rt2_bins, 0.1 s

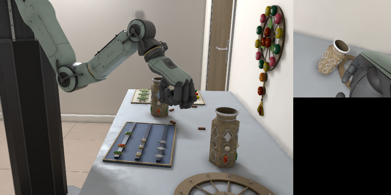R 625 314 157, -2 4 -100, 96 28 -1, 14, tips 22 32 129, 23 76 131, 8 53 89, -14 48 80. Camera 1261 -188 431, -82 50 -29, 52 85 1

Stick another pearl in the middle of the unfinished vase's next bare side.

0 122 124 120 129 128 141 235 128 128 128 128 128 128 128 128 128 128 128 128
